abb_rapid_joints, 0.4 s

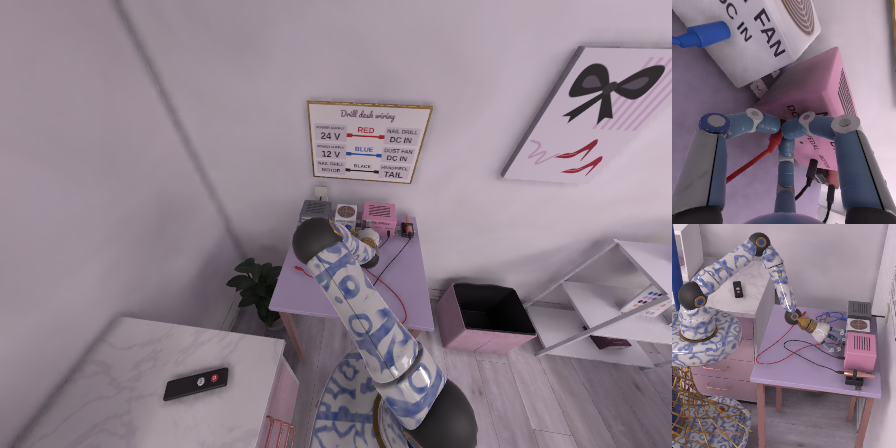R joints -46 62 -41 115 8 -41 97, 671 62 42, 89 -8 -46, 16 -88 46, 6, tips 0 -13 132, 5 3 128, -10 9 133. Torso joints 517. Base. Head 4 46. Camera 20 156 743, 70 4 -72, 6 -100 0
MoveAbsJ [-46.3,61.6,-40.7,115.3,8.0,-41.3,97.2], vmax, fine, tool0;
g_MoveTo 5.6;
Set_thumb [0.0,-13.1,132.3];
Set_index [5.4,3.1,127.9];
Set_middle [-9.7,8.8,132.7];
Set_torso [517.5];
Set_base [0.0,0.0,0.0];
Set_head [3.6,45.8];

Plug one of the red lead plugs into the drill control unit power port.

MoveAbsJ [-46.1,62.1,-40.6,114.8,8.5,-41.7,97.1], vmax, fine, tool0;
g_MoveTo 5.1;
Set_thumb [0.0,-13.7,132.7];
Set_index [5.8,3.6,128.1];
Set_middle [-9.6,8.8,132.6];
Set_base [-0.1,0.0,0.0];
